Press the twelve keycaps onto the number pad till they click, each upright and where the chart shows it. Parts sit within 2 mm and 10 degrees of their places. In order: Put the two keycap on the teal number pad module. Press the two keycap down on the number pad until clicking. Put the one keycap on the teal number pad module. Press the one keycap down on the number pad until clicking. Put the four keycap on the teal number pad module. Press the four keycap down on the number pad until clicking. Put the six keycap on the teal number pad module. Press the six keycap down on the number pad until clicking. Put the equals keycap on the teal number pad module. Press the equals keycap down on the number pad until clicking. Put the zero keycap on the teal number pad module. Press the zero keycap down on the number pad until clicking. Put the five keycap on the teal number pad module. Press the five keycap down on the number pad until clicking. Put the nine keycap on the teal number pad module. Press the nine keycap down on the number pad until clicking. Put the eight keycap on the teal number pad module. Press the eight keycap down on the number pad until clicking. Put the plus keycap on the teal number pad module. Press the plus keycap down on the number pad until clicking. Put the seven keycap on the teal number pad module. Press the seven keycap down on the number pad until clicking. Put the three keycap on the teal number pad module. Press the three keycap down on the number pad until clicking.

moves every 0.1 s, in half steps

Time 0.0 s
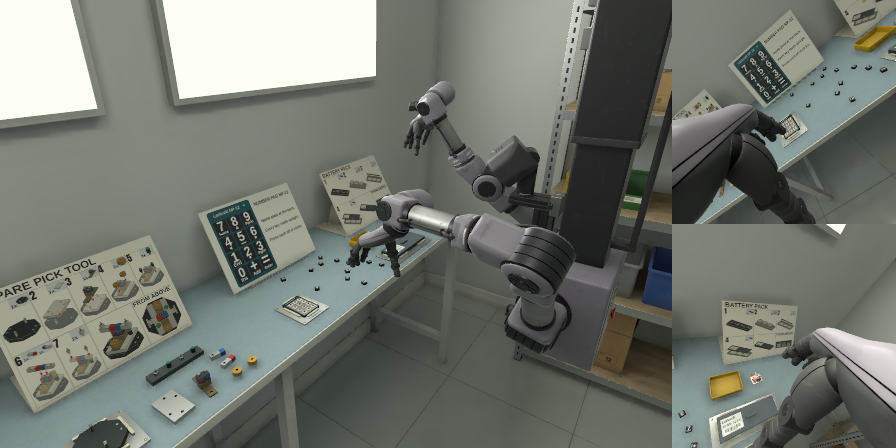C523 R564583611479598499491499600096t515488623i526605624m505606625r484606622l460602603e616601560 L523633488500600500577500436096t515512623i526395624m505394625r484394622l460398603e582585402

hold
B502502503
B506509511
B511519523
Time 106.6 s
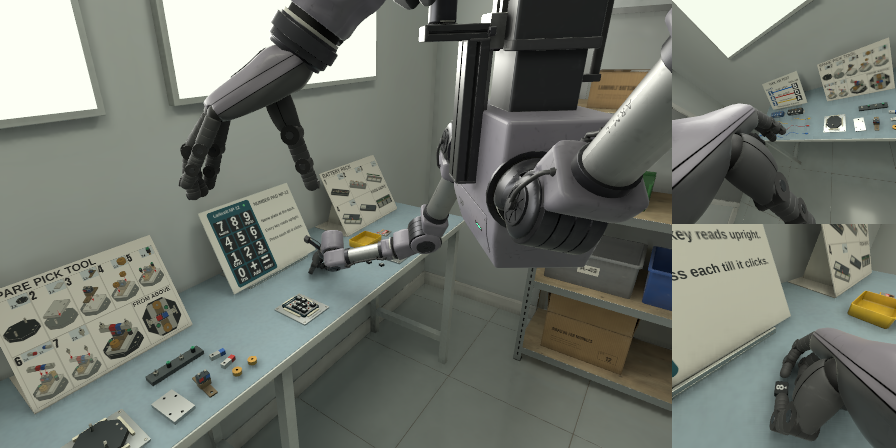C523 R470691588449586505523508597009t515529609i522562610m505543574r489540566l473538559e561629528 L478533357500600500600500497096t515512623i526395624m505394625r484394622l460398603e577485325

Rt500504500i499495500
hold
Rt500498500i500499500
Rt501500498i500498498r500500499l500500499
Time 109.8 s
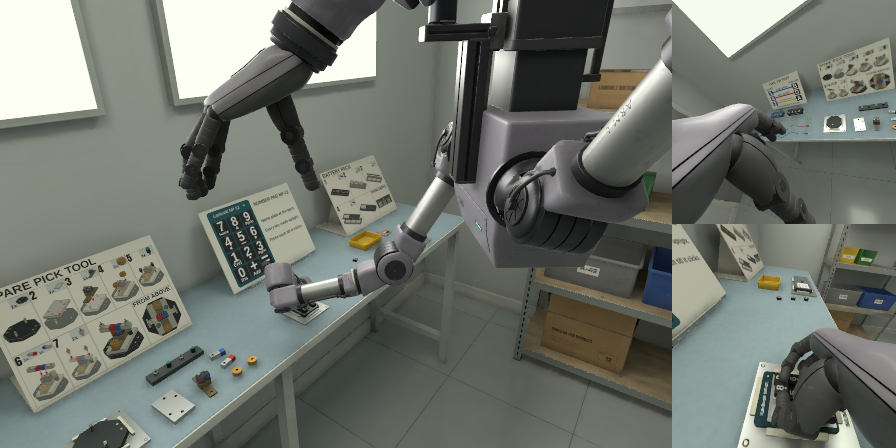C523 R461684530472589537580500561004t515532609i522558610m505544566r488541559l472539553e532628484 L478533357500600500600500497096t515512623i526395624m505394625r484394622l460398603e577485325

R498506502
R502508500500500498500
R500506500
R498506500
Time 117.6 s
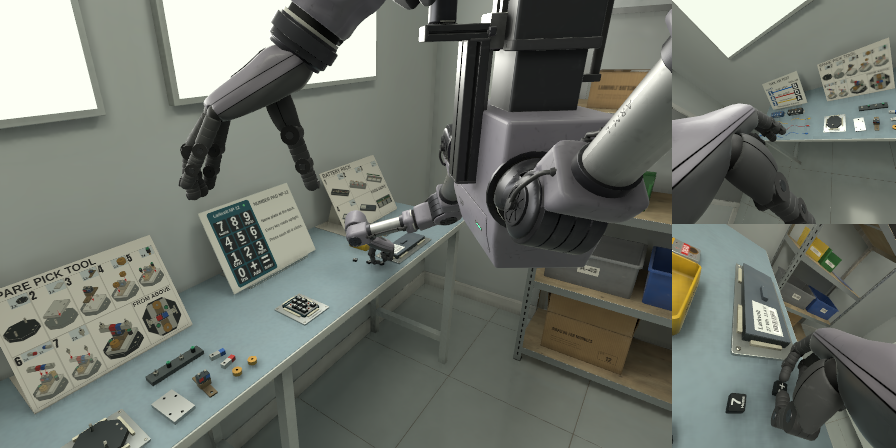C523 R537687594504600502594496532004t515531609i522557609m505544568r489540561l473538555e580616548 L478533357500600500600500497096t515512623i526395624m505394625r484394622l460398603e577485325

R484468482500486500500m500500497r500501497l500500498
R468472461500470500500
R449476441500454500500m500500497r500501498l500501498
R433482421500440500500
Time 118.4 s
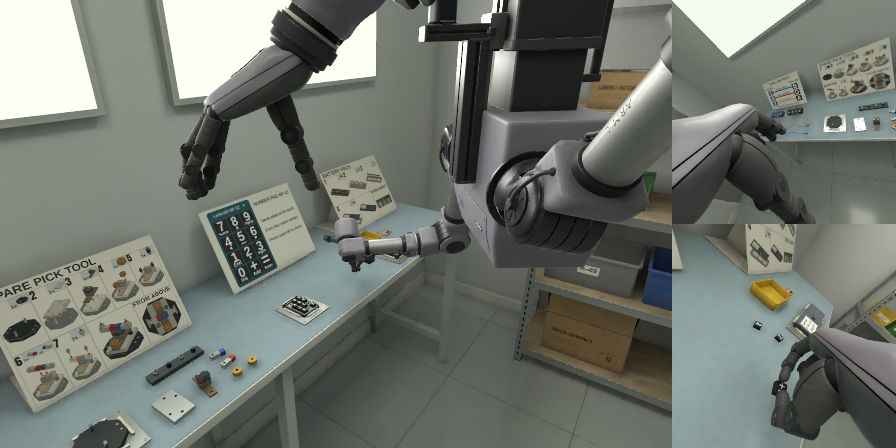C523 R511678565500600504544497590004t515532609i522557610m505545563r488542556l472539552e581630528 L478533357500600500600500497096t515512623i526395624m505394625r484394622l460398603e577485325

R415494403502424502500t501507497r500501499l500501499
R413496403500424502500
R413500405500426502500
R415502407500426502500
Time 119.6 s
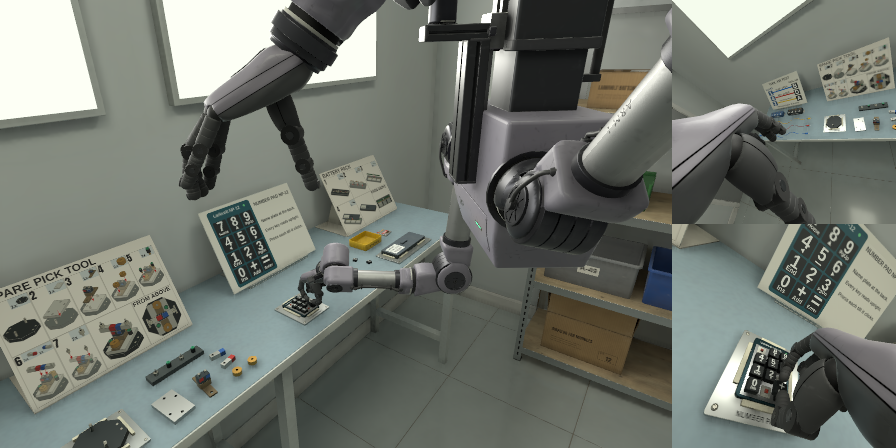C523 R474683524495600501438497578004t515532609i522557610m505545563r488543556l472540551e572639489 L478533357500600500600500497096t515512623i526395624m505394625r484394622l460398603e577485325

hold
R500500500500498500500
R495500494502496498500i500492495
R493500491504492496500
R491502487504492496500
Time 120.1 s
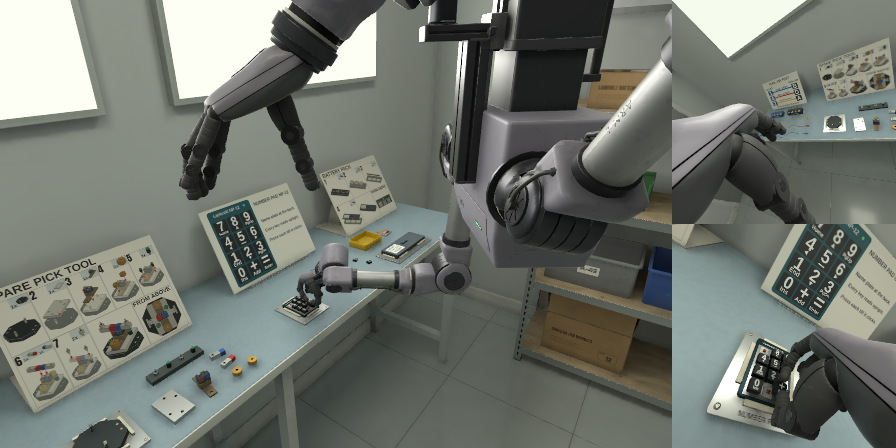C523 R473683523497600502436497576004t515532609i522557610m505545563r488543555l472540551e571639489 L478533357500600500600500497096t515512623i526395624m505394625r484394622l460398603e577485325

R493502491502492498500
R495506494
R498508498
R500508500
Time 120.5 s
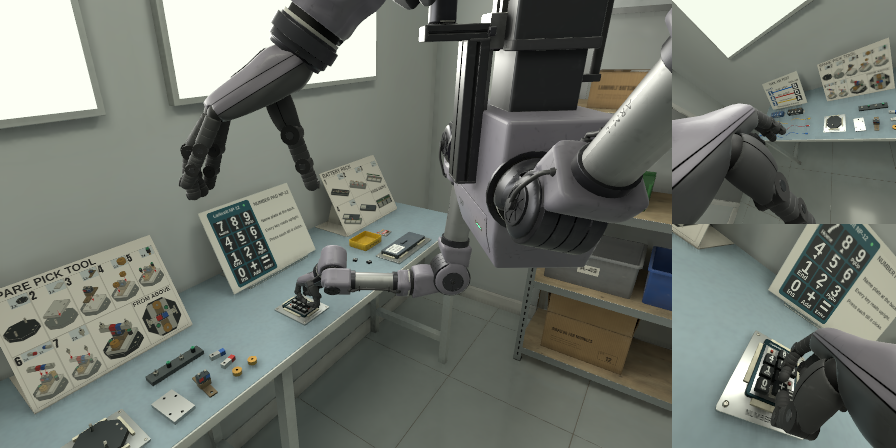C523 R472684521498600502433497574004t515532609i522557610m505545563r488543555l472540551e570639488 L478533357500600500600500497096t515512623i526395624m505394625r484394622l460398603e577485325

R500506500
R500506500
R500506500
hold
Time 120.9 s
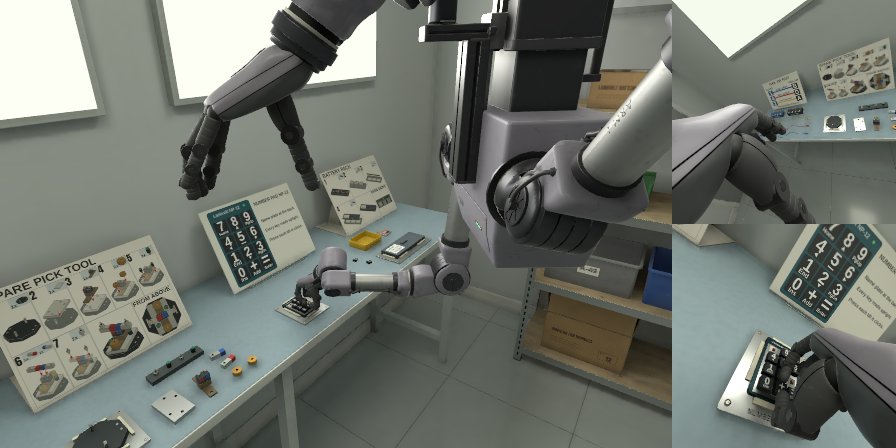C523 R472685521498600502433497574004t515532609i522557610m505545563r488543556l472540551e570639488 L478533357500600500600500497096t515512623i526395624m505394625r484394622l460398603e577485325

hold
R500500500502500498500t501506498i500494497
Rt500502499i500498499
R500500500500500500500t500499500i500501500
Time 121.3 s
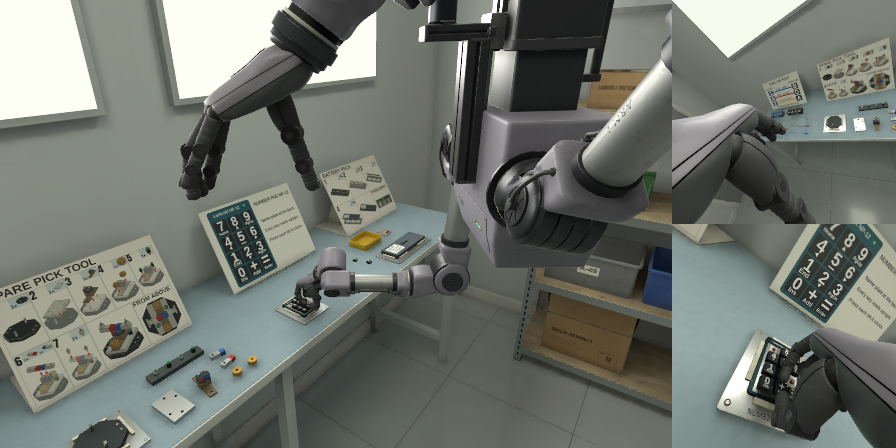C523 R472685521499600503433497574005t515531609i522557610m505545563r488543555l472540551e570639487 L478533357500600500600500497096t515512623i526395624m505394625r484394622l460398603e577485325

hold
Rt500498500i500502500
Ri500502500
Rt500496500i500503500
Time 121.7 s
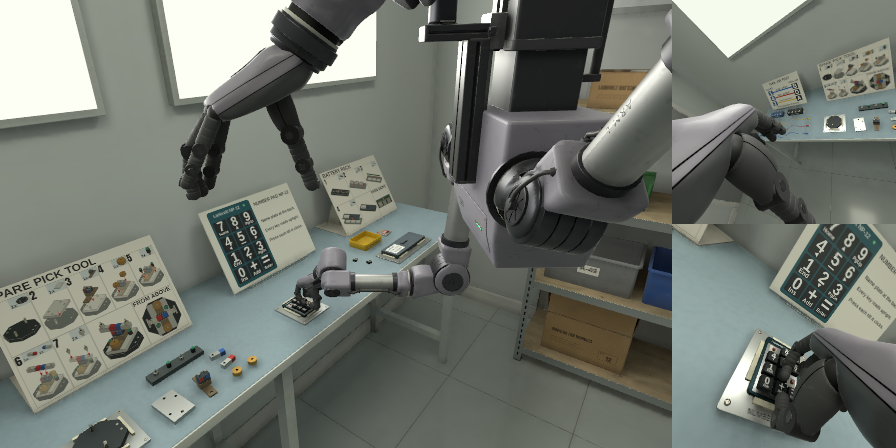C523 R472685521498600503433497574007t515530609i522559609m505545563r488543555l472540551e570639488 L478533357500600500600500497096t515512623i526395624m505394625r484394622l460398603e577485325

Rt500498500i500505500m500499503r500499502l500499502
Rt501500500m500499507r500499505l500499504
Rt500501500m500498507r500499506l500499504
Rt500501500m500500506r500499505l500499505
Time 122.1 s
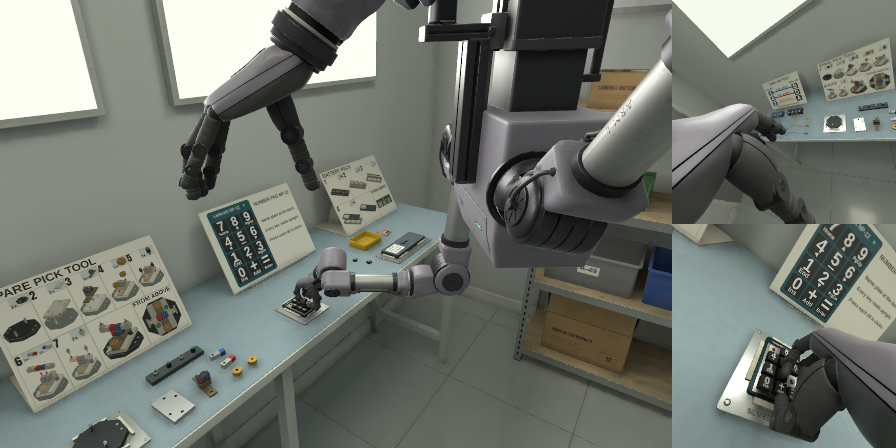C523 R472686521498600503433497574010t516528609i522563609m505543569r488542561l473539555e570639488 L478533357500600500600500497096t515512623i526395624m505394625r484394622l460398603e577485325

Rm500500505r500499505l500499504
Rt500501500r500498504l500499504
Rr500499503
Rm500500501
Rt500499500i500501500
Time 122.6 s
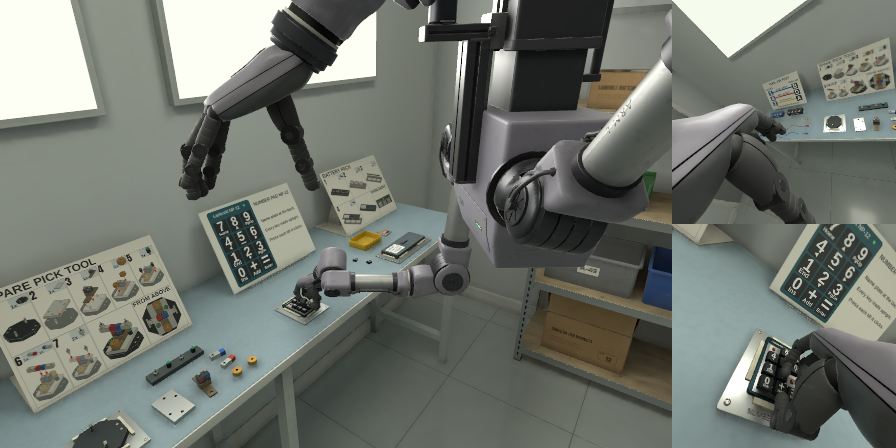C523 R472685521498600503433497574009t516529609i522564609m505543574r489540566l473538560e570639488 L478533357500600500600500497096t515512623i526395624m505394625r484394622l460398603e577485325

R500492500
R498484502500500502500
R491486509505500508500
R488494515507500511500
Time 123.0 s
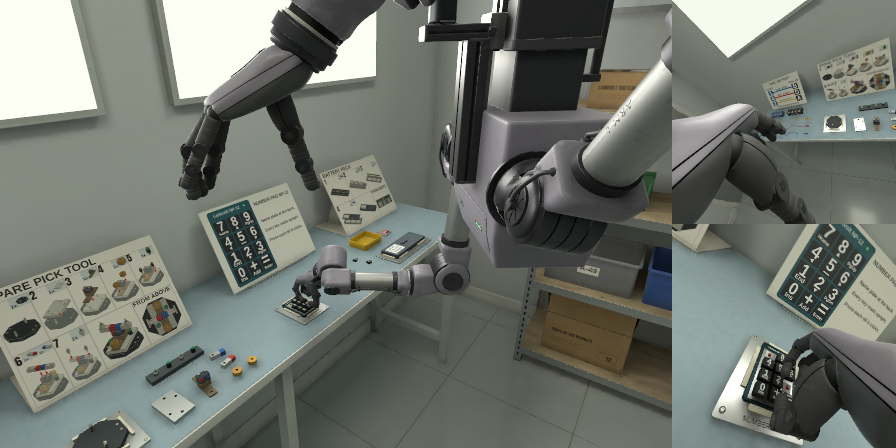C523 R471683523495600505433493574010t515528609i522565610m505543574r489540566l473538560e570639488 L478533357500600500600500497096t515512623i526395624m505394625r484394622l460398603e577485325

R487502513507500511500
R491506509503500510500
R494510505503500506500
R500514502
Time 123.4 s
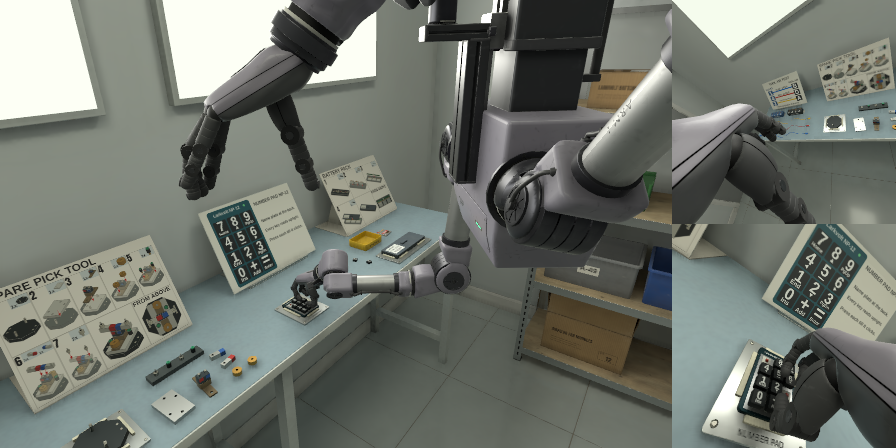C523 R469685525489599508434487574010t515528609i522565610m505543574r489540566l473538560e571639489 L478533357500600500600500497096t515512623i526395624m505394625r484394622l460398603e577485325

R500516500
R502520500
R502520500
hold
hold
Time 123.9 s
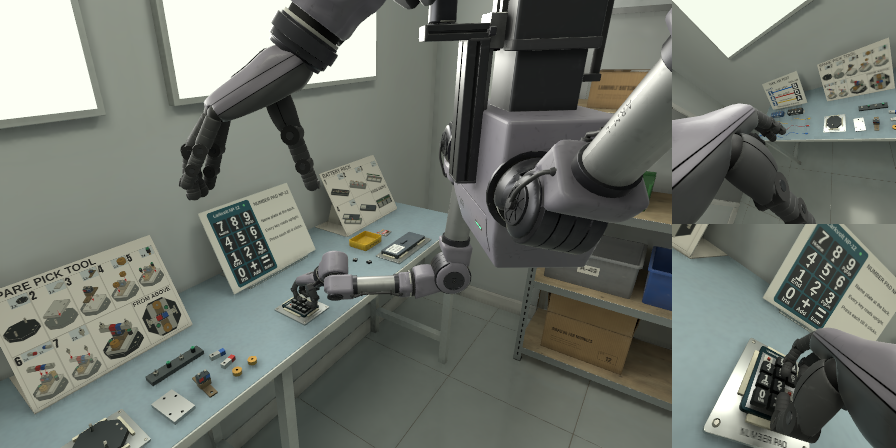C523 R469686524489599507433487574010t515529606i522565610m505543574r489540566l473538560e571639489 L478533357500600500600500497096t515512623i526395624m505394625r484394622l460398603e577485325

Rt500499504
R502514502
R502506502
R502498500t501499505
R502488500
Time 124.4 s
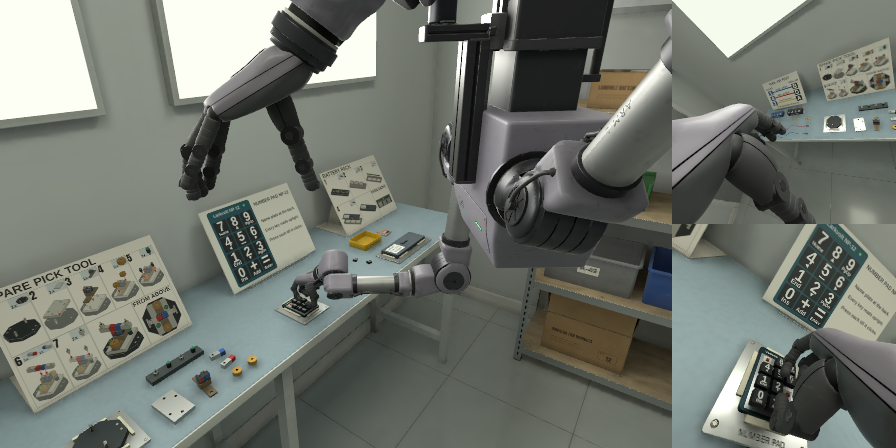C523 R469685525490599507433487574010t516529610i522565610m505543574r489540566l473538560e571639489 L478533357500600500600500497096t515512623i526395624m505394625r484394622l460398603e577485325

R502482502500502500500
R509474511498508502500t500500499
R521472528496518502500
R540478552492534505500t499501498
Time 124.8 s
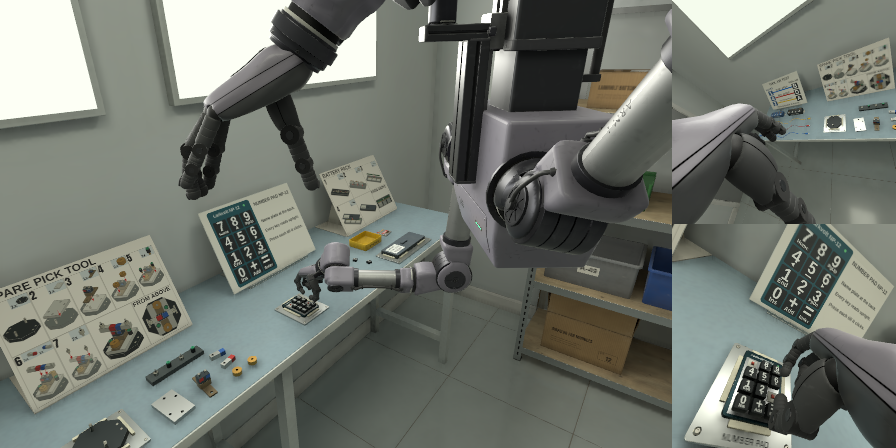C523 R472679529488599506441488580011t516528610i522565610m505543574r489540566l473538560e572639491 L478533357500600500600500497096t515512623i526395624m505394625r484394622l460398603e577485325

R554486573489548507500
R568490589487558509500
R575494598487566513500t500500499
R579496602490568515500
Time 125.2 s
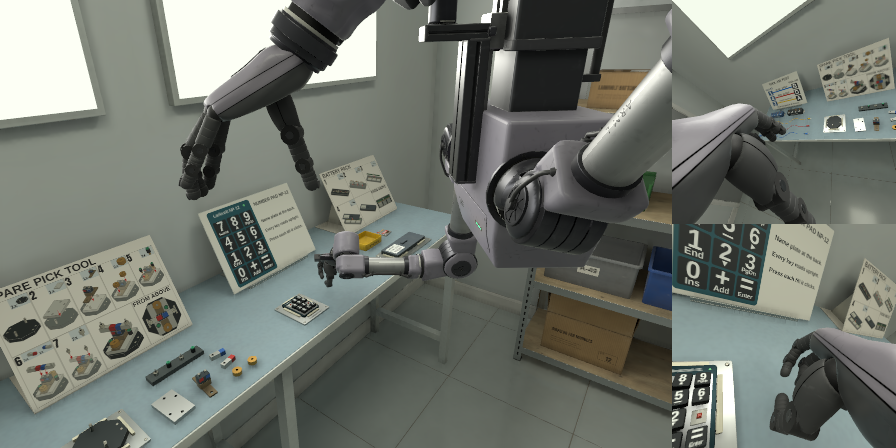C523 R487678547481598503481493598010t515529609i522565610m505543574r489540566l473538560e580638506 L478533357500600500600500497096t515512623i526395624m505394625r484394622l460398603e577485325

R579500602492568515500
R577502600494568515500
R577506600496570517500
R577510598498568518500
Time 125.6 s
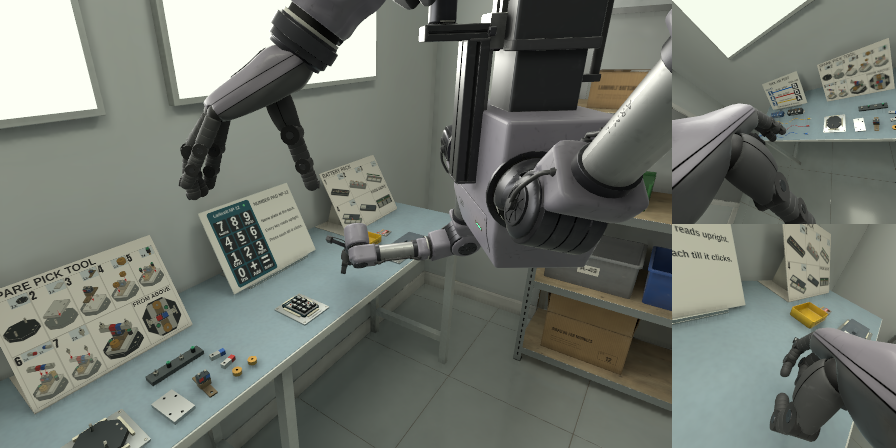C523 R503678568472595510531499595010t515529608i522565610m505543574r489540566l473538560e589630525 L478533357500600500600500497096t515512623i526395624m505394625r484394622l460398603e577485325

R579512600500568518500
R577514598502568518500
R573516595504568518500
R563520584505558513500
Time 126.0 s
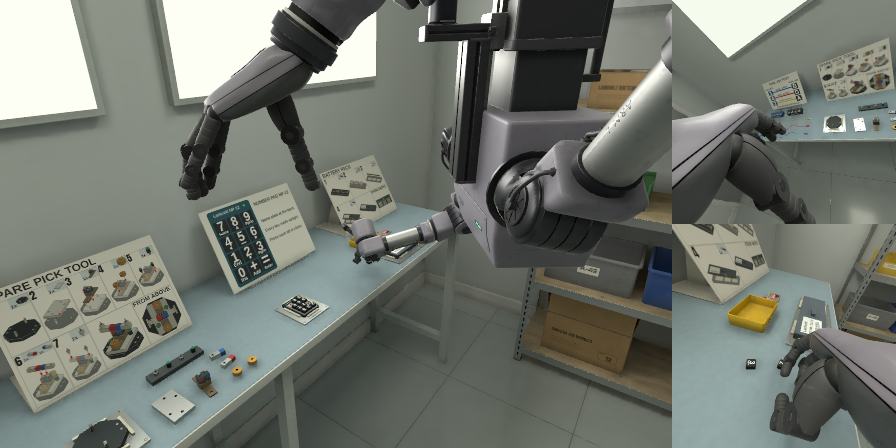C523 R518681589468591526571505570010t515529608i522565610m505543574r489540566l473538560e593620540 L478533357500600500600500497096t515512623i526395624m505394625r484394622l460398603e577485325

R554522571507550511500
R540526550507536507500
R524530532504522504500
R508528515502510502500
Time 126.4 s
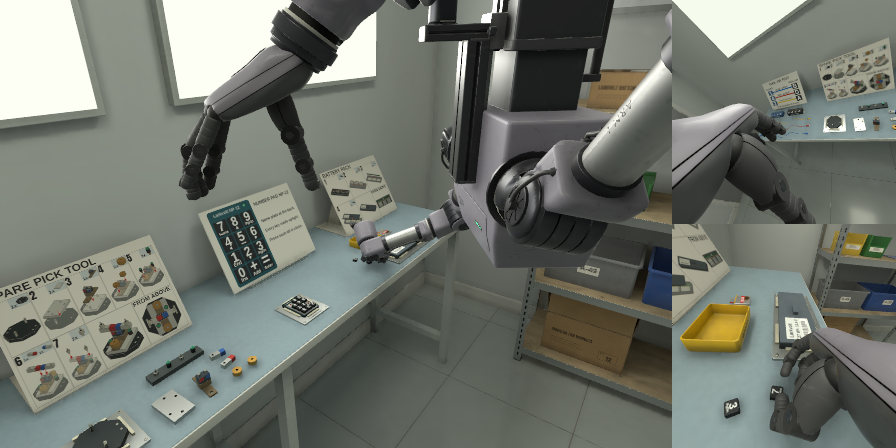C523 R526687599471588537585506552010t515529608i522565610m505543574r489540566l473538560e592618543 L478533357500600500600500497096t515512623i526395624m505394625r484394622l460398603e577485325

R499522506
R496516502500500500500
R496514502
hold
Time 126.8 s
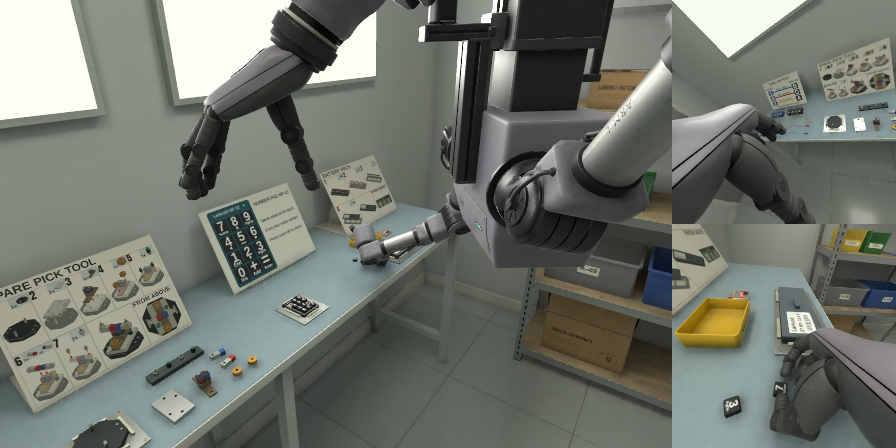C523 R525690600471588537585507552010t515529608i522565610m505543574r489540566l473538560e589621541 L478533357500600500600500497096t515512623i526395624m505394625r484394622l460398603e577485325

hold
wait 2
Rt500501500i500498500
Rt500505500i499495500
hold
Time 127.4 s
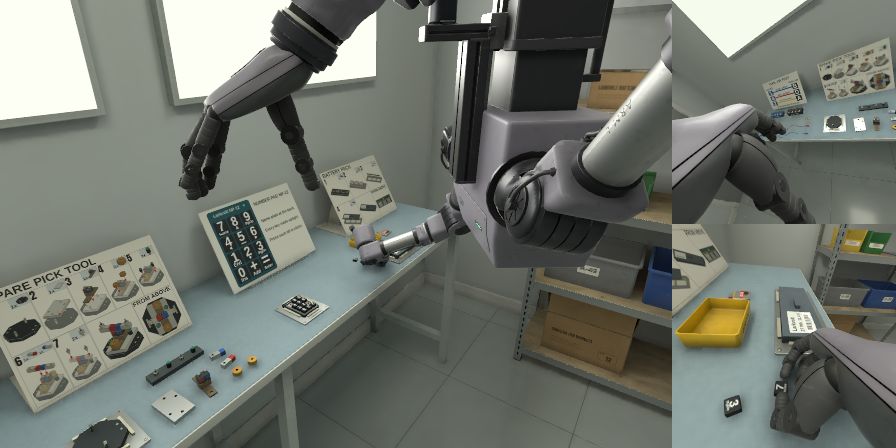C523 R525690600471588537585507552006t515531608i522561610m505543574r489540566l473538560e589621541 L478533357500600500600500497096t515512623i526395624m505394625r484394622l460398603e577485325

Ri499495500
Rt500502500
Rt500499499i500499499
Rt501502498i500497497m500500498r500500498l500500498
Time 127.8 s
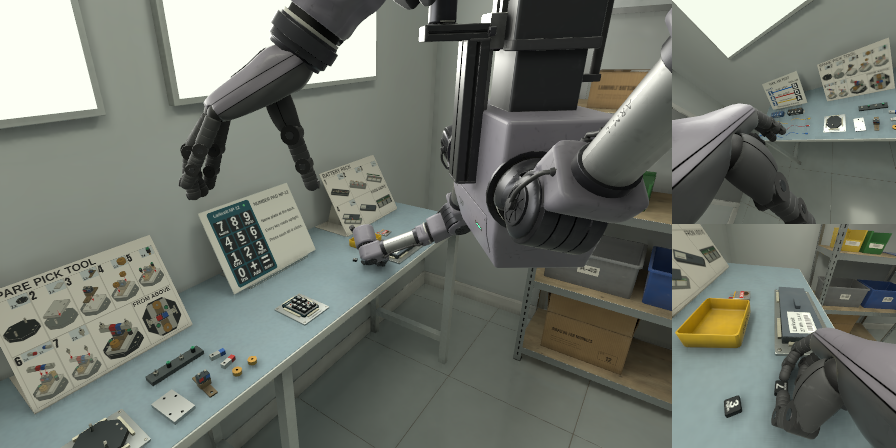C523 R525690600471588537585507552004t515532608i522559609m505543574r489540566l473538560e589621541 L478533357500600500600500497096t515512623i526395624m505394625r484394622l460398603e577485325

Ri500497498m500500497r500500497
Rt501504499i500496499m500500497l500500497
Ri500495499m500500497r500500497
R500498500t500502499i500497499m500500497r500500497l500500498
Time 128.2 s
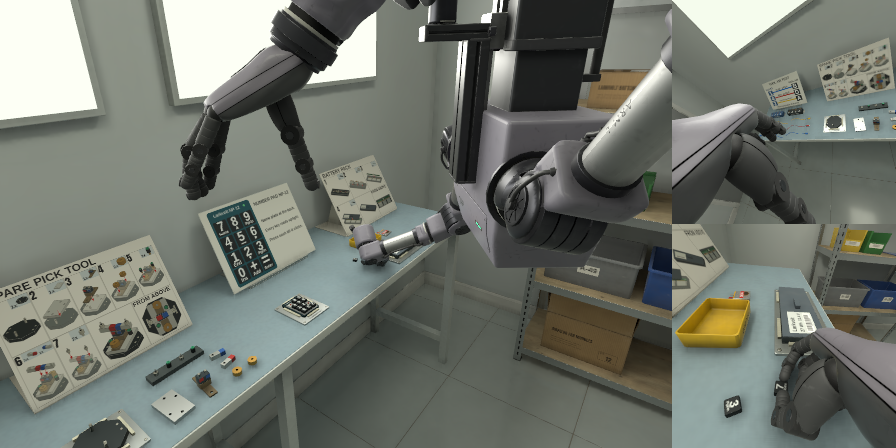C523 R525690600471588537585507552004t516532608i522558609m505543570r489540562l473538556e589621541 L478533357500600500600500497096t515512623i526395624m505394625r484394622l460398603e577485325

R500490500t500503499m500500497l500500498
R498478498m500500497r500501498l500501498
R489470487
R477468472
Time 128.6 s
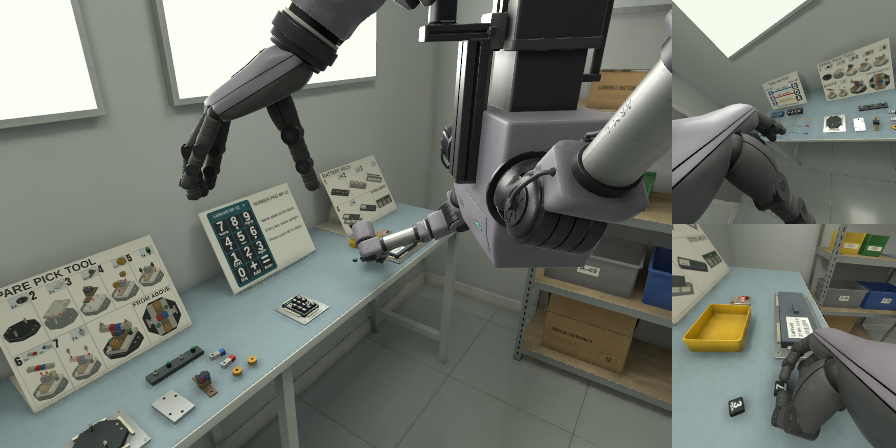C523 R524685598471588537585507552004t515532608i522558610m505543567r488541560l473539554e590619542 L478533357500600500600500497096t515512623i526395624m505394625r484394622l460398603e577485325

R456472448498498500500
R440478428498496498500
R424482408500494498500t501504498i500497498m500501500l500500499
R415484401500494498500t501505498i500496498m500501499r500501498l500501498
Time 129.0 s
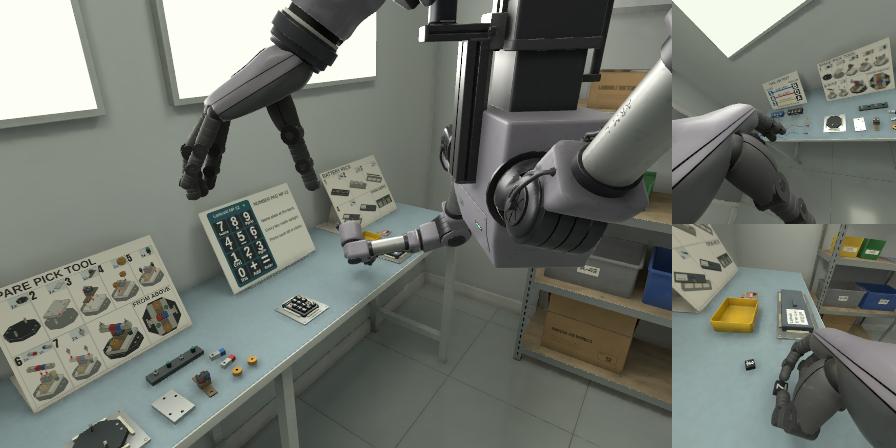C523 R511681583470589536584506554004t515532608i522558609m505544566r488541559l473539554e583627533 L478533357500600500600500497096t515512623i526395624m505394625r484394622l460398603e577485325

R412486397498494498500m500501498
R410488395498494498500t501506498i500495497m500500497r500501498l500501498
R414494397500494500500i500494497m500500498r500501498
R412496397500494500500
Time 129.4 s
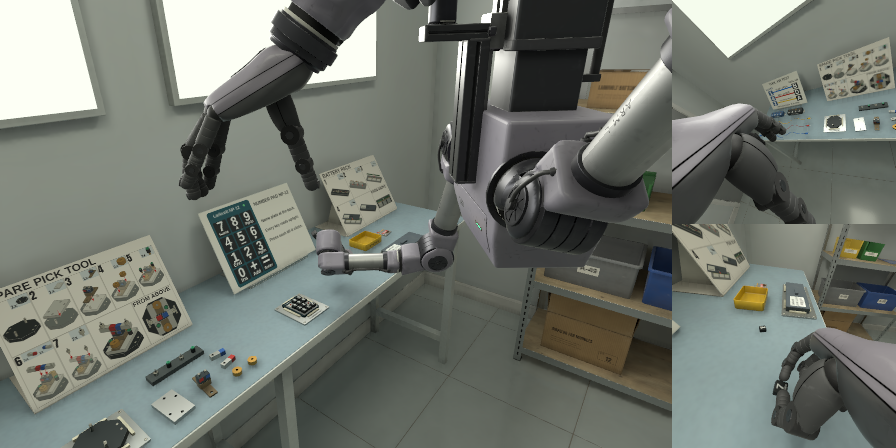C523 R492678561470589533581506558004t515532608i522558609m505544564r488543556l472540551e566636512 L478533357500600500600500497096t515512623i526395624m505394625r484394622l460398603e577485325

R414498397500496498500t501507498i500493497m500501499
R412498397500496498500t501505498i500495498
R414502397498494500500t500503499i500497499m500500501r500499501
R417506400498494500500m500499502r500499502l500500501
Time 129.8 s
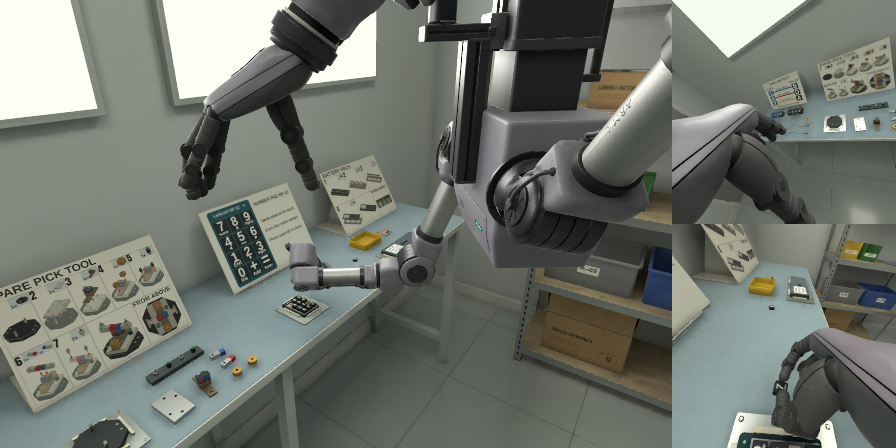C523 R474678539470590531579506561004t515532608i522558610m505545564r488542557l472540551e548635493 L478533357500600500600500497096t515512623i526395624m505394625r484394622l460398603e577485325

R424510410500494500500m500499503l500499502
R435514423500496500500r500499502
R456520446498496500500i500496498
R474524469i500497498m500500501
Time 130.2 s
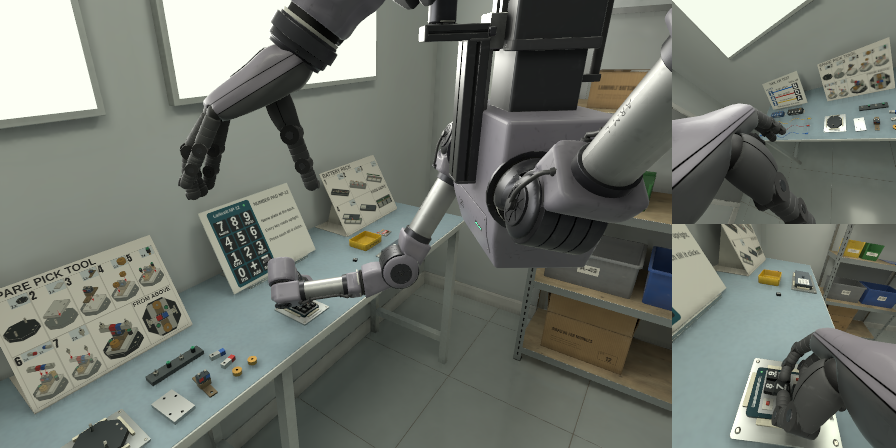C523 R461682525469590530578505563004t515532608i522558610m505544566r488541559l473539553e536630482 L478533357500600500600500497096t515512623i526395624m505394625r484394622l460398603e577485325

R488516485
hold
hold
hold
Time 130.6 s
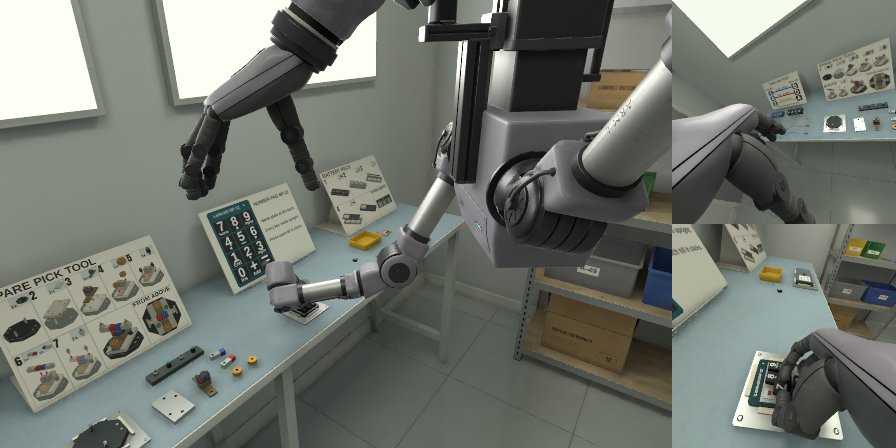C523 R460683524469590530577506563004t515532608i522558610m505544567r488541559l473539553e534629481 L478533357500600500600500497096t515512623i526395624m505394625r484394622l460398603e577485325

hold
hold
R493500507493494491500
R487500511486488481500
R483498514484486480500
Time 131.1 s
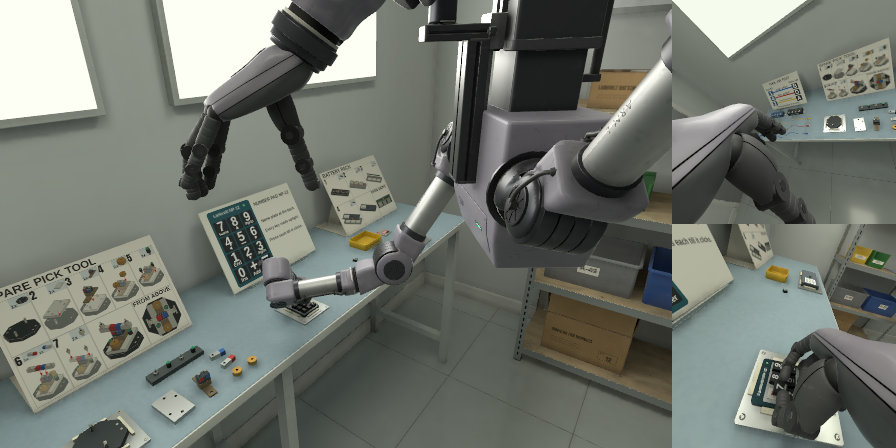C523 R459683525475594523574504567004t515532608i522558610m505544567r488541559l473539553e532628483 L478533357500600500600500497096t515512623i526395624m505394625r484394622l460398603e577485325

R487500509486488483500
R494506505493492489500
R496506500
R500508498
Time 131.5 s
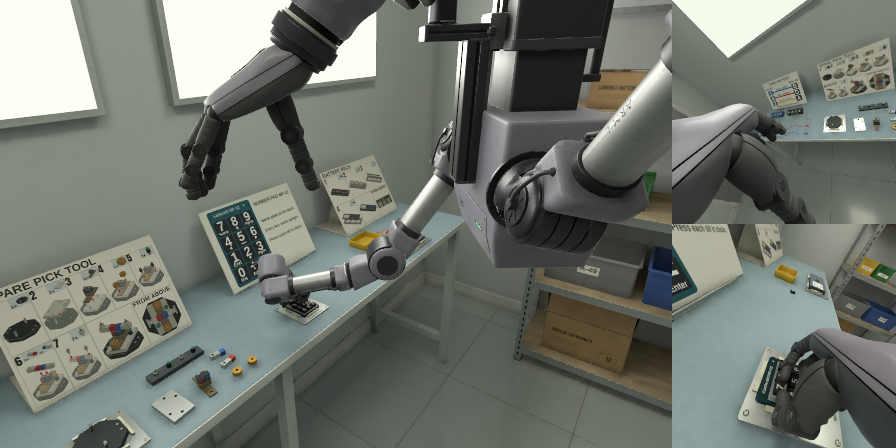C523 R458684526481597517571502570004t515532608i522558610m505544567r488541559l473539553e528625485 L478533357500600500600500497096t515512623i526395624m505394625r484394622l460398603e577485325

R500506500
R500506500
R500506500
hold
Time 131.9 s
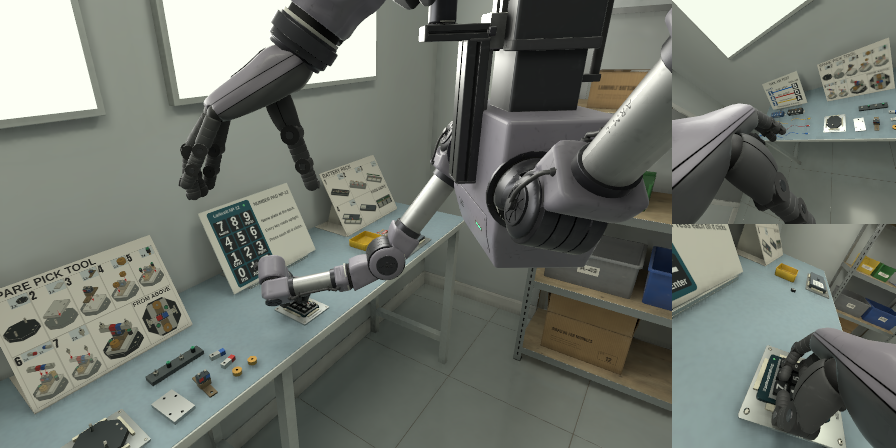C523 R458686526480597517571502570004t515532608i522558609m505544567r488541559l473539553e527625485 L478533357500600500600500497096t515512623i526395624m505394625r484394622l460398603e577485325

hold
hold
Rt500502499i500499499
Rt500500499i500499500
Rt500499500i500501500
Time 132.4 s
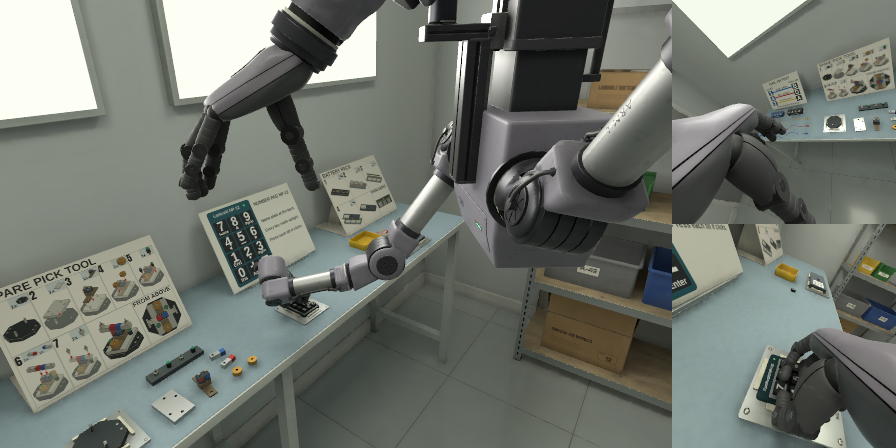C523 R458686526480597517571502570004t515532608i522558609m505544567r488541559l473539553e527625485 L478533357500600500600500497096t515512623i526395624m505394625r484394622l460398603e577485325

hold
Rt500498500i500502500
Rt500498500i500502500
Rt500497500i500503500
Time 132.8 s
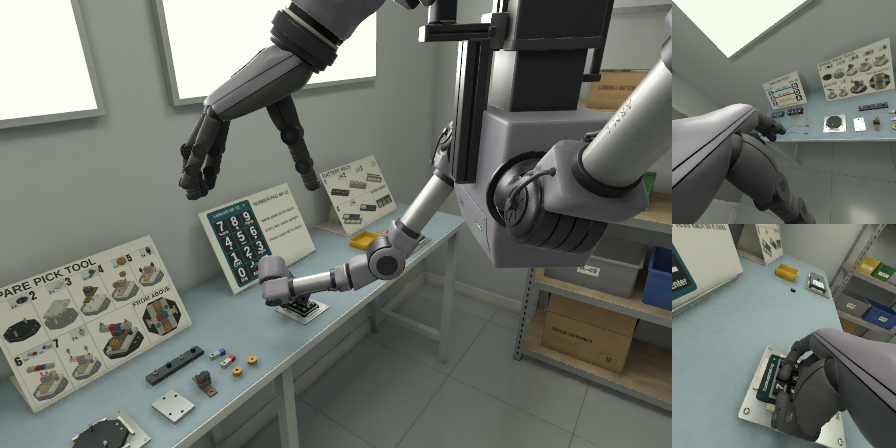C523 R458686526480597517571502570007t515530608i522560609m505544567r488541559l473539553e527625485 L478533357500600500600500497096t515512623i526395624m505394625r484394622l460398603e577485325

Ri500503500
Rt500499500
hold
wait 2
R500492500t500499500i500501500
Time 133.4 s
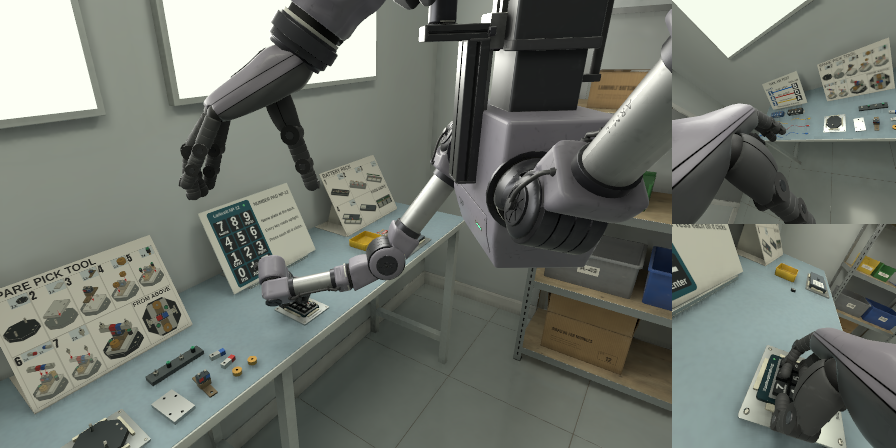C523 R458686526480597517571502570009t515529608i522562609m505544567r488541559l473539553e527625485 L478533357500600500600500497096t515512623i526395624m505394625r484394622l460398603e577485325

R502486504502502502500
R505488511513504507500i500502500m500500503r500499503l500499502
R510496519521504512500m500499505r500499505l500499504
R510502517521504512500m500500505r500499505l500499505
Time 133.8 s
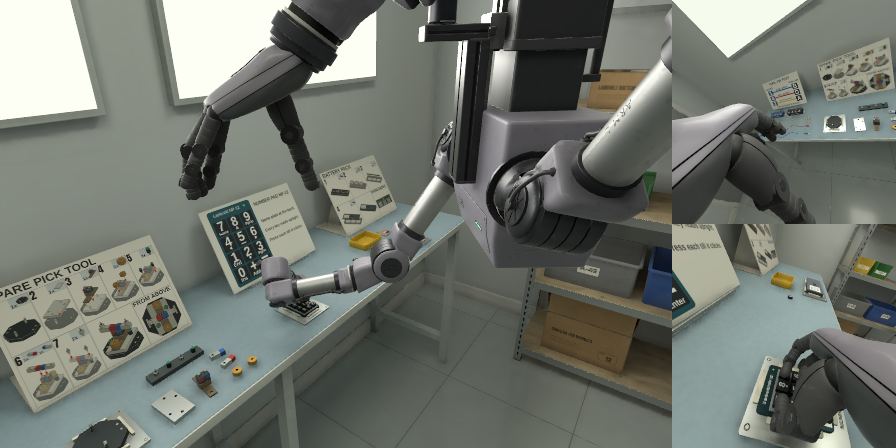C523 R459683529476593527573499569011t515528608i522564609m505543570r489540563l473538556e530627485 L478533357500600500600500497096t515512623i526395624m505394625r484394622l460398603e577485325

R507506511515502508500m500500504r500500504
R503512508509502505500t501501500l500500502
R502516504m500500502l500500501
R500516502
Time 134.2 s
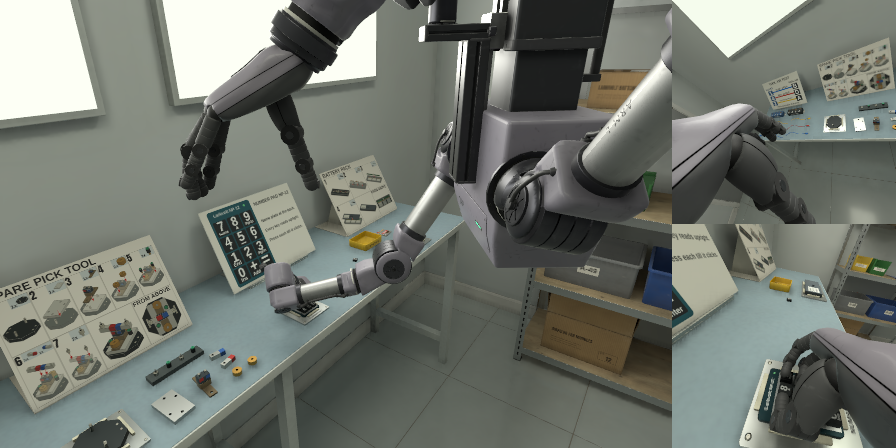C523 R459685530473591532574498568010t516529607i522564609m505544574r489540565l473538559e532628484 L478533357500600500600500497096t515512623i526395624m505394625r484394622l460398603e577485325

R500520500
R504518500t499499502
R506516501
Rt498497504
Rt498496504
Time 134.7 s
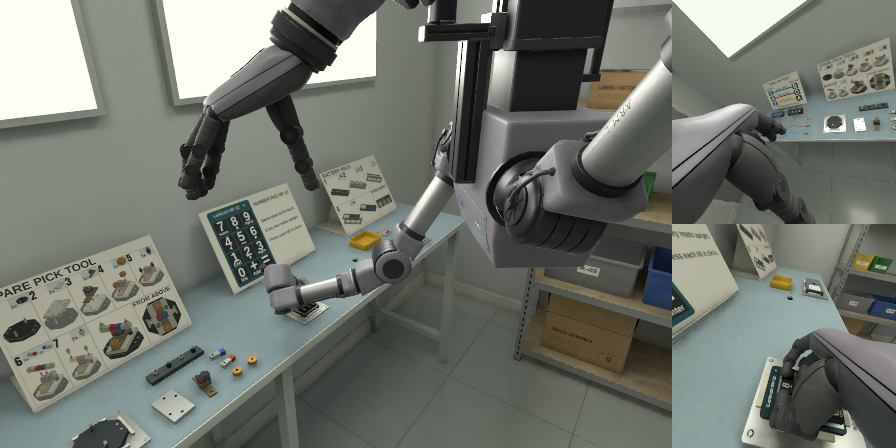C523 R459686530472590532573499568008t517531606i522564609m505544574r489540566l473538559e531628484 L478533357500600500600500497096t515512623i526395624m505394625r484394622l460398603e577485325

R506514501502500498500t498496505
Rt497495505
R506506501t497495506
R506496501t497494506
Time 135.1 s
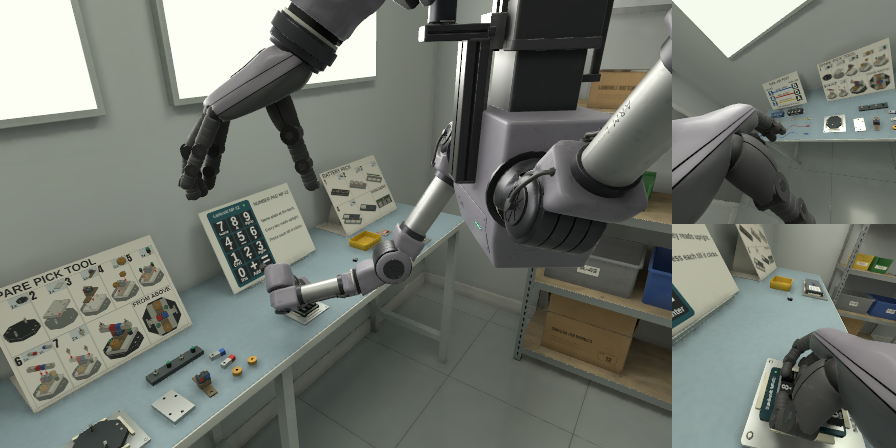C523 R459685530472590533573498568010t516529608i522564609m505544574r489540566l473538559e532628484 L478533357500600500600500497096t515512623i526395624m505394625r484394622l460398603e577485325

R504488500t497494505
R502482502
R507476511t498497501
R519472528500498500500t501502498
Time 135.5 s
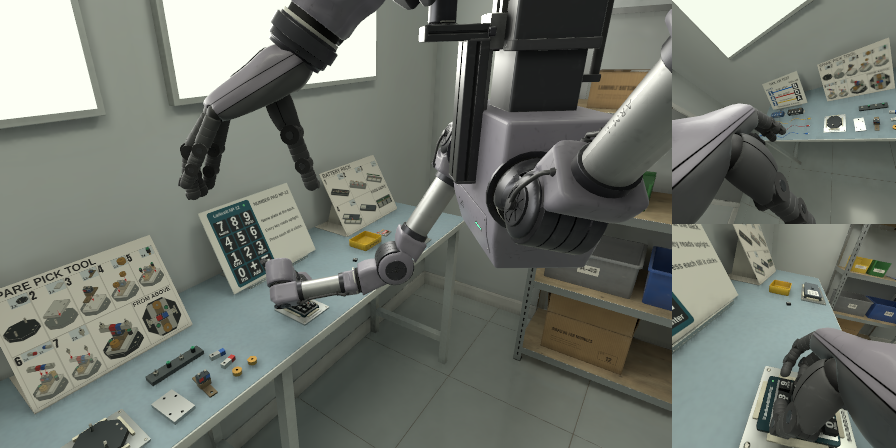C523 R461681532473590533573498568014t513524612i522564609m505544574r489540566l473538559e533629485 L478533357500600500600500497096t515512623i526395624m505394625r484394622l460398603e577485325

R538478550500494502500t502504497
R552486573500492504500t502503497
R564492592500490504500t501502498
R569494597498490504500
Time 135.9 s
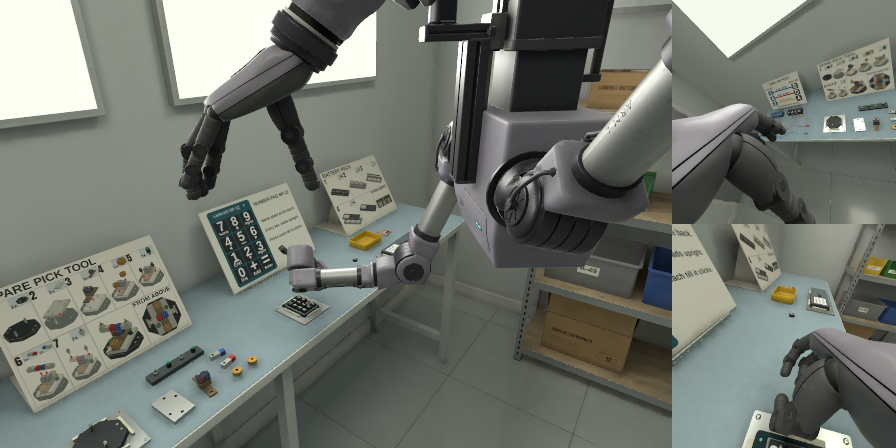C523 R472678548468590530569500572011t515528609i522564609m505544574r489540566l473538559e546634494 L478533357500600500600500497096t515512623i526395624m505394625r484394622l460398603e577485325

R571496599498490504500
R573498603498490504500
R573502603500488504500
R572506603500488504500
